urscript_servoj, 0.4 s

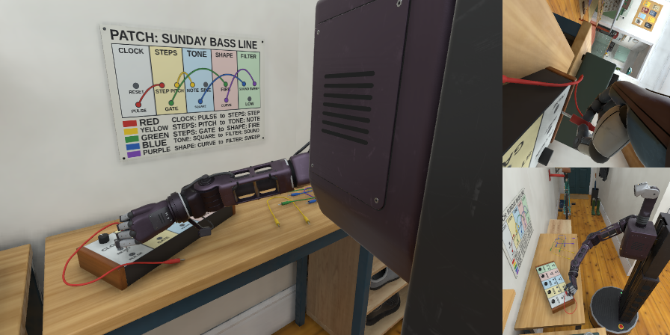R joints 59 -9 -95 65 -41 19 23, 406 343 84, 48 79 -37, -85 53 4, 0, tips 15 28 90, 16 46 92, 6 37 52, -9 36 47, -18 35 43. Torso joints 651. Base. Camera -157 222 378, 92 -26 -28, -28 -96 -2
servoj([1.0381, -0.1535, -1.6562, 1.1316, -0.7128, 0.3350, 0.4098])
rq_move(253)
set_thumb([0.015, 0.028, 0.090])
set_index([0.016, 0.046, 0.092])
set_middle([0.006, 0.037, 0.052])
set_ring([-0.009, 0.036, 0.047])
set_little([-0.018, 0.035, 0.043])
set_torso([0.651])
set_base([0.000, 0.000, 0.0000])

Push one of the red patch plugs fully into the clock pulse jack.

servoj([1.0085, -0.1625, -1.6406, 1.0979, -0.7170, 0.3560, 0.3777])
rq_move(254)
set_thumb([0.016, 0.034, 0.088])
set_index([0.017, 0.040, 0.089])
set_little([-0.018, 0.036, 0.043])
set_base([0.000, 0.000, -0.0001])
